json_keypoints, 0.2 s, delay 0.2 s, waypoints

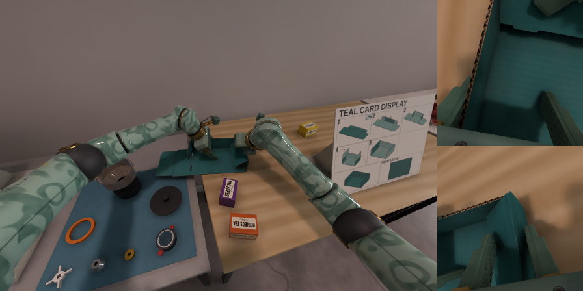R 644 -13 57, 55 29 -78, 21 -95 -21, 34. L 639 98 23, 21 -45 -87, -97 -21 -13, 73. Base. Head 9 43. Camera 191 13 475, 72 11 -68, 15 -99 0
{"right": {"points": [578.2, -48.2, 151.2, 638.3, 12.9, 63.0, 649.6, -38.9, 51.4]}, "left": {"points": [613.4, 151.7, 127.1, 593.7, 88.1, 16.8, 684.1, 107.9, 28.8]}, "base": [0.0, 0.0, 0.000], "head": [0.149, 0.751]}

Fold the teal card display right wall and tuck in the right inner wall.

{"right": {"points": [580.4, -27.1, 133.2, 641.8, 15.7, 35.7, 653.4, -36.5, 34.7]}, "left": {"points": [613.7, 150.3, 122.0, 595.7, 87.2, 11.2, 685.7, 107.2, 24.3]}, "base": [-0.1, 0.1, 0.001], "head": [0.135, 0.742]}
